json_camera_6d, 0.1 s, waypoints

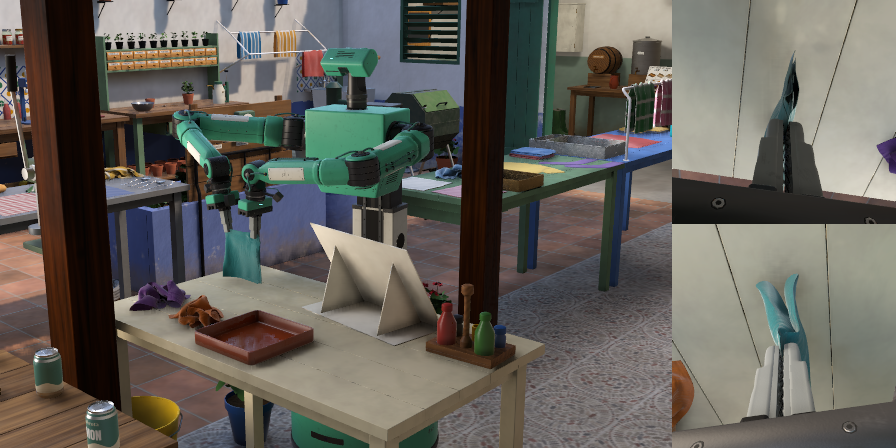R -362 15 2906, 16 98 10, 67 -18 72, 2. L -264 34 2828, -4 96 28, -67 18 -71, 3. Base. Camera 887, -1 -97 -24
{"right": {"position": [-0.362, 0.015, 2.906], "rotation": [-0.723, 0.049, 0.689, 0.672, -0.181, 0.718], "gripper": 0.002}, "left": {"position": [-0.264, 0.034, 2.828], "rotation": [0.737, 0.219, -0.640, -0.675, 0.183, -0.715], "gripper": 0.003}, "base": [0.000, 0.000, 0.000]}

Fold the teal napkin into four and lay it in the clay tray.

{"right": {"position": [-0.362, -0.030, 2.895], "rotation": [-0.715, 0.049, 0.697, 0.679, -0.189, 0.709], "gripper": 0.000}, "left": {"position": [-0.264, -0.011, 2.817], "rotation": [0.746, 0.213, -0.631, -0.665, 0.189, -0.722], "gripper": 0.000}, "base": [0.000, 0.000, 0.000]}
